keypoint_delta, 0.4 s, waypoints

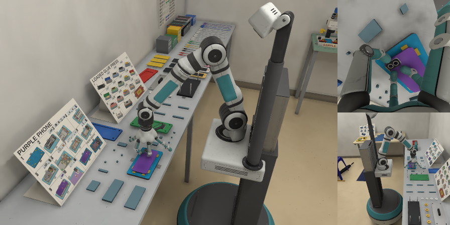R -102 1012 1117, 0 100 0, -34 0 -94, 32, tips 0 -24 133, 112 -36 129, 14 19 132, -14 19 133, -110 -35 132. Base. Camera 1033, 0 57 82, 100 -1 0

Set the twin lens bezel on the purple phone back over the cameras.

R500495500501500504498500496t500500500i499500500m500501501r500500499l497499497
